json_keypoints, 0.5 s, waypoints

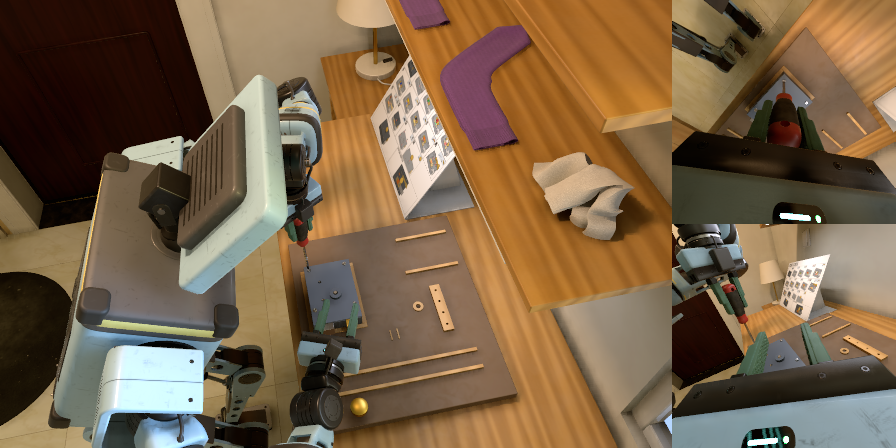R 388 -79 206, 33 94 -6, 94 -33 0, 46. L 330 123 219, 1 1 -100, 84 54 1, 33. Base. Camera 370 -632 1152, 3 63 -78, 99 -14 -7
{"right": {"points": [347.9, -191.6, 212.3, 356.6, -67.6, 205.6, 419.1, -89.7, 205.5]}, "left": {"points": [328.9, 121.6, 338.9, 352.2, 136.8, 219.2, 308.0, 108.3, 218.6]}, "base": [0.0, 0.0, 0.000]}

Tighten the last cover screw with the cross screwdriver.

{"right": {"points": [348.0, -191.5, 212.0, 356.7, -67.5, 205.3, 419.2, -89.6, 205.2]}, "left": {"points": [329.4, 104.9, 353.3, 328.3, 126.6, 233.6, 333.5, 86.8, 233.1]}}
